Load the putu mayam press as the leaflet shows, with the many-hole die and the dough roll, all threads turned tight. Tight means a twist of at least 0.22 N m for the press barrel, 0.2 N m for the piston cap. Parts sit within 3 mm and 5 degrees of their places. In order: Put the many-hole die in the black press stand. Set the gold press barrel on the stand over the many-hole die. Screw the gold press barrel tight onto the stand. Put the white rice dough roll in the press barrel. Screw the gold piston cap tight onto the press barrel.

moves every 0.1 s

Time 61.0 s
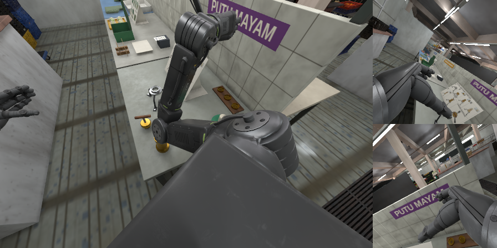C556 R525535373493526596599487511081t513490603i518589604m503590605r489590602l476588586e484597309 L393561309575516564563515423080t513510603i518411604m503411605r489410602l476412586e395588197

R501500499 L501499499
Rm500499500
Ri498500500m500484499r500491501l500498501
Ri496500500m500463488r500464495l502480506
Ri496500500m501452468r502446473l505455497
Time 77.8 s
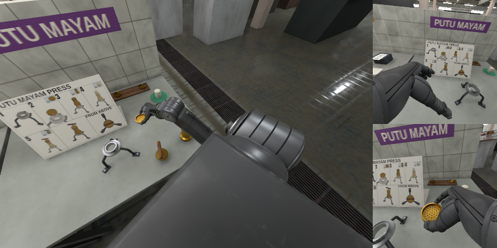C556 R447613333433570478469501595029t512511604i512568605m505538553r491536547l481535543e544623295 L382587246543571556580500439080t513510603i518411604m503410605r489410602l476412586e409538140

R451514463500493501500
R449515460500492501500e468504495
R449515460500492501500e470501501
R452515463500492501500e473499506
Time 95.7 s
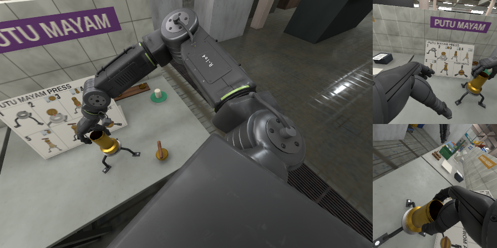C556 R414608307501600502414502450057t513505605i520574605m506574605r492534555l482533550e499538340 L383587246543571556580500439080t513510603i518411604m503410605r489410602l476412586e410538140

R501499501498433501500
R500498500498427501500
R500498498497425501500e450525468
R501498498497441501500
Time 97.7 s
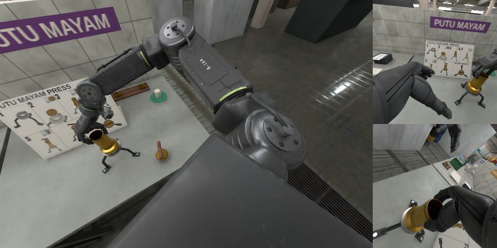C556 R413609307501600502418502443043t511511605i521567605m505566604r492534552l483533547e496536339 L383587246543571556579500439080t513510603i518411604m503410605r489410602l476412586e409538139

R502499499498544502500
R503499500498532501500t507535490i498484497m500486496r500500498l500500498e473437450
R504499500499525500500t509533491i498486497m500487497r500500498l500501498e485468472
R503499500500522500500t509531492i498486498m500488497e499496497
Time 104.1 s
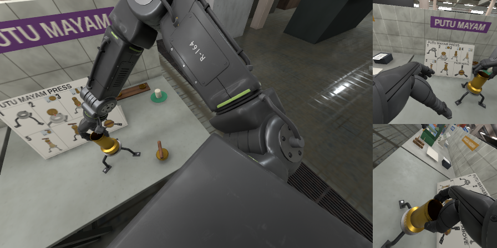C556 R414609308501600500401501488044t511510604i520566605m505566605r492534549l482533544e490514325 L383587246543571556580500439080t513510603i518411604m503410605r489410602l476412586e410538140

R503499499500519501500t508529493m500485496
R502499499500519501500t506528494e508522519
R502500498500526501500r499501499l500501499e507530521
R502500498500541500500t505529493i499483497e500535517
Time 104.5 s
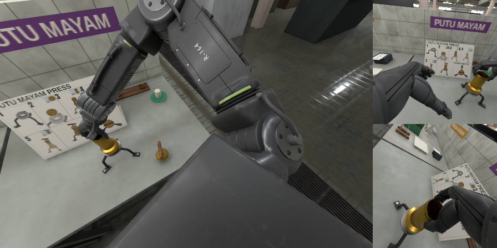C556 R414609307501600500401501510044t512510604i519567605m505566605r492535547l482535543e493519330 L383587246543571556580500439080t513510603i518411604m503410605r489410602l476412586e410538139

R502500498500558500500
R502499498501569501500t506531492i499482496m500484495
R502499498501575501500t506532492m499483495
R502500497501576501500e454507462
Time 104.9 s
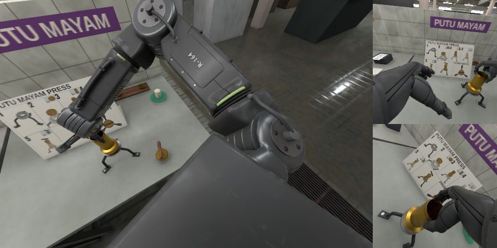C556 R414609308500600499431501572044t513510604i520567605m505566605r491536547l482535542e487527329 L383587246543571556580500439080t513510603i518411604m503410605r489410602l476412586e410538139

R502500498501577500500e451498450
R501499498501577500500e452492441
R501499498502569500500e458492441
R500499498502548500500
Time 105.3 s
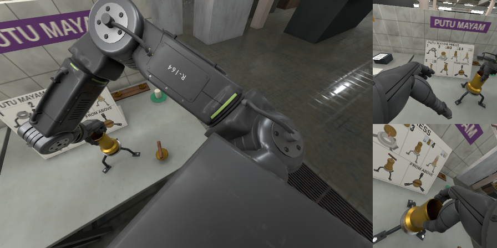C556 R414609308500600499502501600044t514510604i520567605m504566605r491536547l482535542e473526315 L383587246543571556580500439080t513510603i518411604m503410605r489410602l476412586e409538140

R500499498
hold
Rt504533491i499481496m501484495
hold
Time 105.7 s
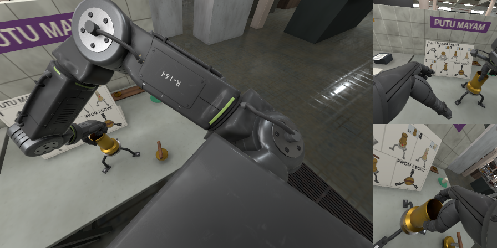C556 R414609308500600500517500599044t513510604i520567605m505566605r491536547l482535542e470525309 L383587246543571556580500439080t513510603i518411604m503410605r489410602l476412586e409538140

hold
R500499499500498500500t502520497i499489499m500490498
R500499499500493500500t500503500i500498500m500498500
R500499499500474500500t500499500i500501500m499501500e512500518
R500499499500453500500t500498500i500501500m500501500
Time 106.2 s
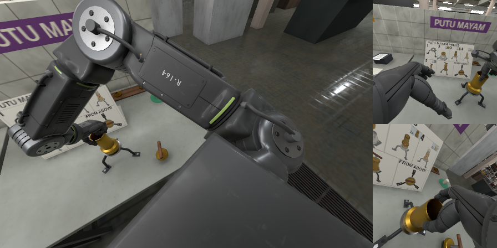C556 R414609308500600500510500600046t513509604i520568605m504568606r491536547l482535542e471525310 L383587246543571556580500439080t513510603i518411604m503410605r489410602l476412586e409538140

R501499499500436501500t500498500i500501500m500501500
R502499499500427501500t500498500i500502500m500502500e542505552
R503499498499424501500t500493500i500506500m500506500r500500501l500499502e550522561
R503499499499423501500t499495500i500505500m501506500r500499503
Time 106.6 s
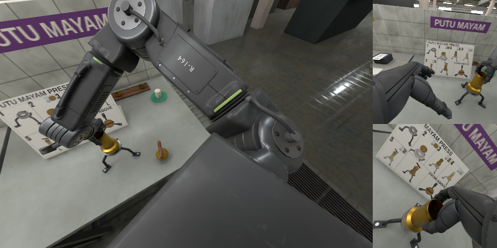C556 R414609307501600499443501582053t513506604i520571605m504571606r491536547l482535543e482525324 L383587246543571556580500439080t513510603i518411604m503410605r489410602l476412586e410538140

R502499501500423501500t499498500i500502500m501505499r501497504l501498505
R502499501500424501500m501501500r500499505l500500503
R502499500500431501500t500502500l500500502e527496516
R501498500499440502500m500498500r500501503l500500501
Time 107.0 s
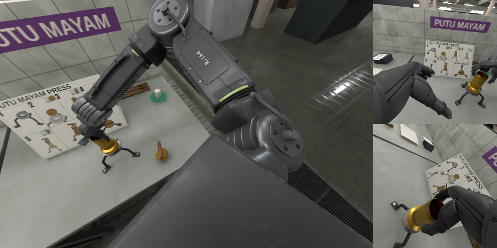C556 R414609307503600500401503516058t513504604i520574605m505575606r491534552l482534547e494529335 L383587246543571556580500439080t513510603i518411604m503410605r489410602l476412586e409538139

R500497501499448503500r500500502l500500502e511505508
R498497502499451503500r500500502
R498497502499450503500
R500499502498446502500r500500501
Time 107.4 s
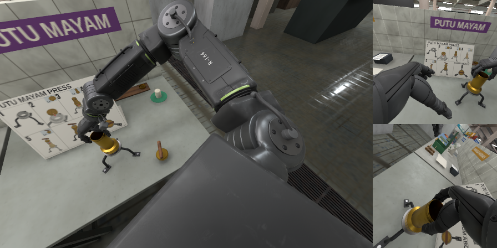C556 R414609307501600501408502462056t513505604i520573605m505573605r491534555l481534549e498534339 L383587246543571556580500439080t513510603i518411604m503410605r489410602l476412586e410538140

R502499501498439501500
R502499500498432501500e476550491
R502499499498426501500
R501499498498426501500e450520467
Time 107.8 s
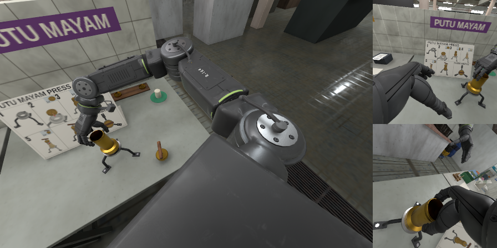C556 R414609308501600502452502412056t513505604i520573605m505573605r492534555l481534549e494551339 L383587246543571556580500439080t513510603i518411604m503410605r489410602l476412586e409538139

R501498497498443501500
R501498498498465501500
R502498499499484500500
hold
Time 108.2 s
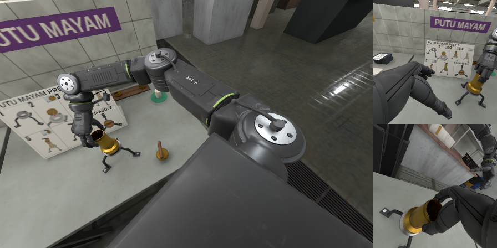C556 R414609307500600499499499400056t513505604i520573605m505573605r492534555l481534549e484553332 L383587246543571556580500439080t513510603i518411604m503410605r489410602l476412586e410538140

hold
hold
R501500500501501500500t500502500i500498500m500498500l501499501
R501500500501502500500t500508500i500493500m500492500
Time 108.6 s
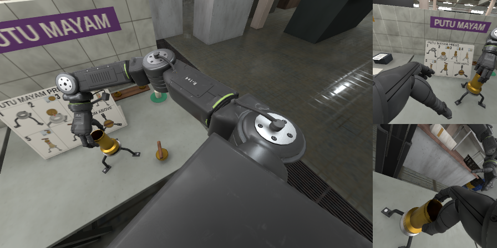C556 R414609307500600499500499400056t513505604i520573605m505573605r492534555l482534549e483553331 L383587246543571556580500439080t513510603i518411604m503410605r489410602l476412586e410538139

R502499500501504500500t500503500i500496500m500495500
R502499500500508500500t500510500i500496500m500496500r500500499e506495504
R502499500500527500500t501522497i499492499m500493498r500500498l500500498
R502499500500547500500t503534492i499485498m500486496
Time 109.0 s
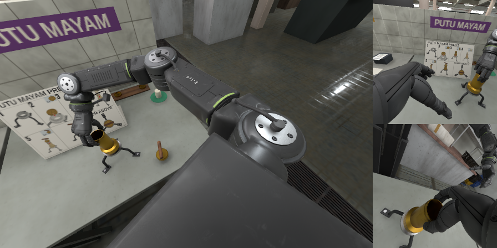C556 R414609307500600500491500400046t511510605i520568605m505568605r492534555l482533549e486552333 L383587246543571556580500439080t513510603i518411604m503410605r489410602l476412586e410538139

R502499500500564500500t504535490i499484497m500485495r500500498l501500498e542477527
R502499499500571501500t505536489i498481497m500482495r500500498l501501498
R502499498499569501500i498480496m499481495r500500498e525446508
R502499498499564502500r500500498l500500498
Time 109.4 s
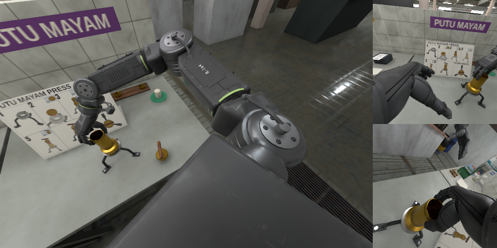C556 R413609308501600502429502429043t511511605i520567605m505567605r492534552l483534547e496542340 L383587246543571556579500439080t513510603i518411604m503410605r489410602l476412586e409538139

R502499497498555502500i498482496m499482495r500500498l500500498e485414466
R502499499498544502500t506536489i498484497m500485496r500500498e473417451
R503499500499533501500t507534491i498486498m501487497r500500498l500500498e472434449
R504499500499525500500t508532492i499488498m501488497r500500498e484465469
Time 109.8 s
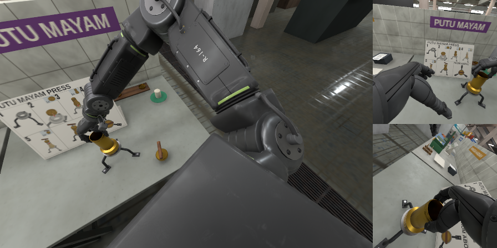C556 R413609307500600500403500474043t510510604i520566605m504566605r492534550l482534545e491518329 L383587246543571556580500439080t513510603i518411604m503410605r489410602l476412586e409538139

R503499499500521500500t508530493r500501498l500501498
R503499499500520500500t507529493
R502499499500521501500t508528494i498487498e508520518
R502499499500522501500t508528493i498486498r500501499e507524518
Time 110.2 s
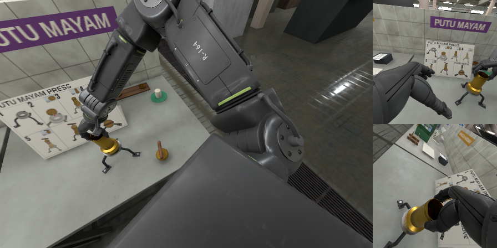C556 R414609307501600499400501496044t511511604i520567605m505567605r492535548l482535543e492517328 L383587246543571556580500439080t513510603i518411604m503410605r489410602l476412586e410538139

R502499498501533500500t507531492i498484497m500485496e502528516
R501499498501549500500t507533491i498482497m500483495
R501499498501563500500t507535489i498481496m500482494r499501499
R501499498501572501500i498480496e467523484
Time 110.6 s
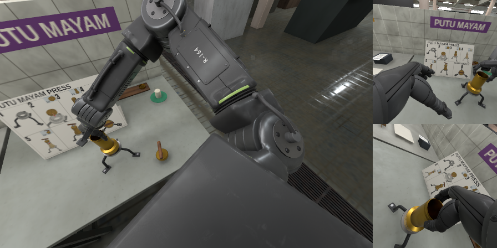C556 R414609307501600499408501539043t513511604i519568605m505567605r492535547l482535543e491525331 L383587246543571556580500439080t513510603i518411604m503410605r489410602l476412586e410538139

R501499498501575501500t506536489e459516472
R501500498501577500500e453503457
R500499498501577500500e451497447
R500499498502577499500t505534490i499482497m500484496e453491438
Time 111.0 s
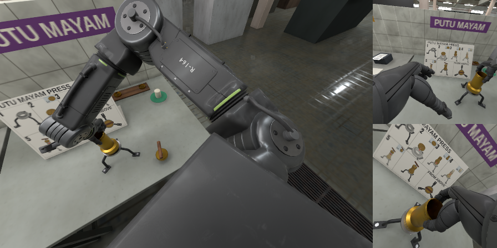C556 R414609308500600498464502593043t514511605i519567605m505566605r491536547l482535543e478527322 L383587246543571556580500439080t513510603i518411604m503410605r489410602l476412586e409538140

R500499498502561500500e464493447
R500499498502539500500t504532491i499483497m500485496
Ri498484497m500485496
Rt505530492
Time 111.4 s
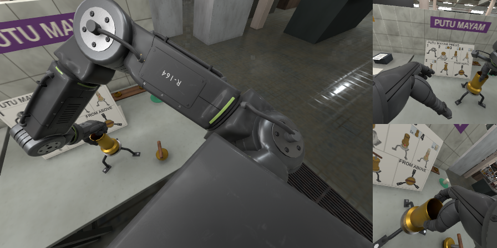C556 R414609308500600500515500599043t513511605i520568605m505567605r491536547l482535543e470525310 L383587246543571556580500439080t513510603i518411604m503410605r489410602l476412586e409538140

Rm500485496
hold
Rt504527494i499486498m500487497
R500499500500499500500t501512499i500493500m500494499
R500499500500496500500t500499500i500501500m501500500
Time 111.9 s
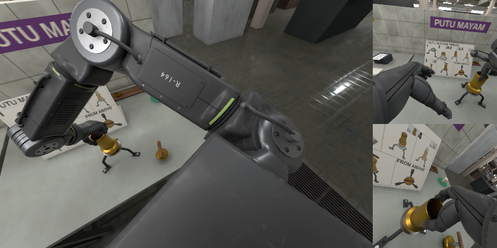C556 R414609307500600500517500599044t513511605i520568605m505567605r491536547l482535543e469525309 L383587246543571556580500439080t513510603i518411604m503410605r489410602l476412586e409538140

R500499500500480500500t500499500m500501500e509502516
R500499500500458500500t500499500i500502500m500502500
R501499500500439500500t500498500i500502500m500502500
R502499499500429500500t500496500i500503500m500503500e539501548
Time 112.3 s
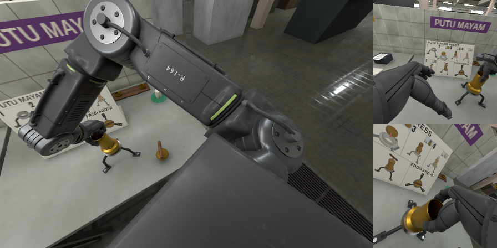C556 R414609308500600500484500599049t514508605i520570606m505570605r491536547l482535543e474524315 L383588246543571556580500439080t513510603i518411604m503410605r489410602l476412586e410538140

R503499498500425501500t499493499i500505500m500506500r500499503l500500502e549519560
R503499499500423501500t499495500i500503500m500504500l500499502e554526561
R502499501500423501500t499498500i500501500m500502500r500498506l501498505
R502499501500423501500t500501500r500500504l500499503
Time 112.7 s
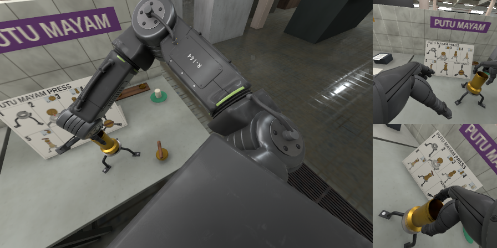C556 R414609307501600499418501557059t513502604i520574606m505574605r491535550l482534545e488529331 L383587246543571556580500439080t513510603i518411604m503410605r489410602l476412586e409538140

R502499500500429501500t500502500r500500503e531496519
R502498500499437502500t500502500r500500502l500500501
R500497501499446503500l500500501e511499506
R498496502499450503500r500500502
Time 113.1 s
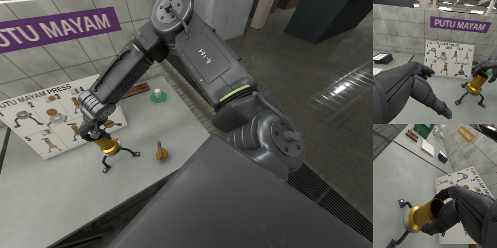C556 R415610307503600500401503490057t513504604i520574606m505574605r491534554l482533548e496528336 L383587246543571556580500439080t513510603i518411604m503410605r489410602l476412586e409538140

R498497503499450503500l501500501
R499498502499448502500r500500501l501500501
R501499501498441501500l501500501
R502499500498434501500r500499501l500500501e481554495
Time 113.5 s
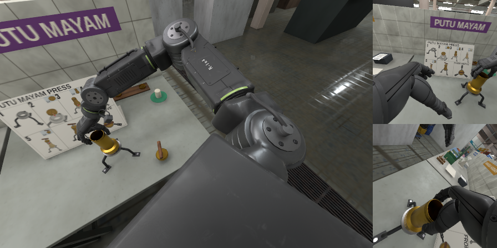C556 R413609307501600502420502440057t513505604i520574606m505574605r491534555l482533549e499542341 L383587246543571556580500439080t513510603i518411604m503410605r489410602l476412586e409538139

R502499499498427501500l500500501
R502499498498424501500e450525469
R501498498497437501500
R501498498498459500500e467503475
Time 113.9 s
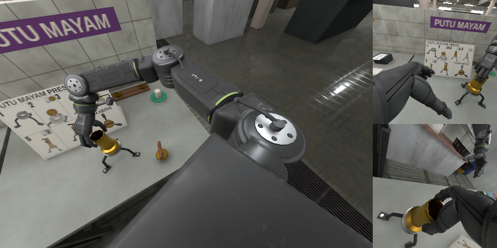C556 R414610308500600501483501402057t513505604i520574606m505574605r491533556l482533550e488553334 L383588246543571556580500439080t513510603i518411604m503410605r489410602l476412586e410538139

hold
R503499500500492500500
hold
R502499500
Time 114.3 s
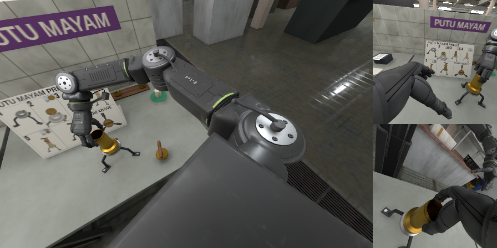C556 R414608307500600499500499400057t513505604i520574606m505574605r491533556l482533550e484552331 L383586246543571556580500439080t513510603i518411604m503410605r489410602l476412586e410537139

hold
hold
R501500500501501500500t500506500i500495500m500494500
R502499500501502500500t500511500i500489500m500488500
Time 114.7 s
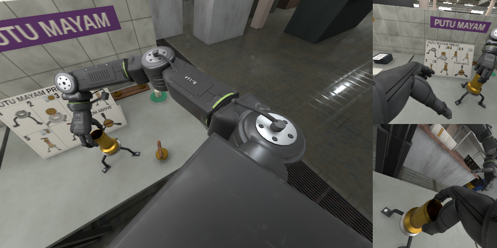C556 R414608307500600499500499400055t513506605i520573606m505573605r491533556l482533550e483552331 L383586246543571556580500439080t513510603i518411604m503410605r489410602l476412586e410537139

R502499500501503500500t500502500i501500500m500499500
R502499500500505500500t501510499i500498500m500498499r500500498l500500499
R502500500500518500500t502524496i499493499m500493497l500500498
R502500500500539500500t503536491i499484498m500485496r500500497l501500498e529491521 Le499502500
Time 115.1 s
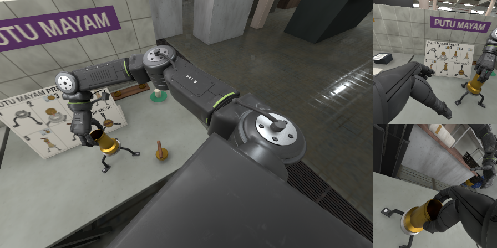C556 R414608307500600500494500400046t512510604i520569606m505568605r491533555l482533549e485551332 L383586246543571556580500439080t513510603i518411604m503410605r489410602l476412586e410537139

R502499499500558500500l501501498
R502499499500570501500t504537488i498481496m500483495r500500498l501501498e541467524
R502499499499572501500r500500498
R501499498499568502500t505536488m500482495r500500498l500500498e513432495
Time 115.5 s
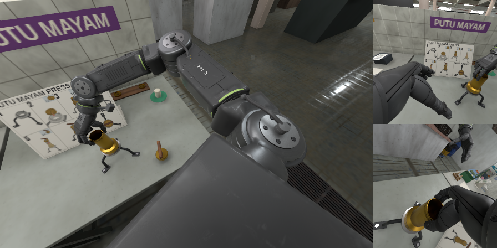C556 R413608308501600502435502424043t511512604i521568605m505567604r491533552l482534546e496543339 L383586246543571556579500439080t513510603i518411604m503410605r489410602l476412586e409538139

R501500497498561502500r500500498
R502499498498549502500
R502499500499537502500t506537489i498484498m500485497r500500498l500500498e472428447
R504499500499527500500t508535490i498486498m500486497r500501498e481457463
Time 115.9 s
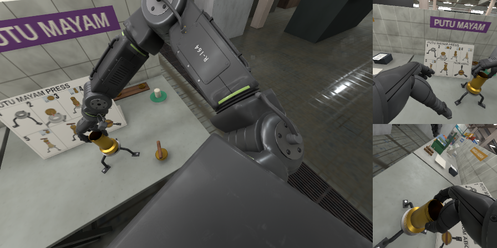C556 R413608307500600500404500473043t509510604i520566605m505566604r492533550l482534545e492518329 L383586246543571556580500439080t513510603i518411604m503410605r489410602l476412586e409538139

R503499500500522500500t509534491i498487498m500487497e494487488
R502499499500521500500t508531492r500501498l500501499
R502499500500521500500t508530493i498487498e508519517
R502499500500522501500t508529493m500487497r500501499
